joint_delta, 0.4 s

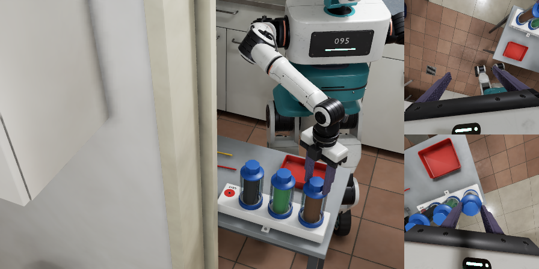R joints 114 15 -126 63 -55 77 90, 581 -142 199, 0 0 -100, 81 59 0, 56. L joints 150 45 -119 102 132 -99 50, 374 233 400, 0 0 -100, 0 -100 0, 128. Torso joints 337. Base. Camera 1590 -475 1248, -77 0 -64, 3 100 -3

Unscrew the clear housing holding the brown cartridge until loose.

R502498495500505498544474 L499500500499500500499500 B500500500
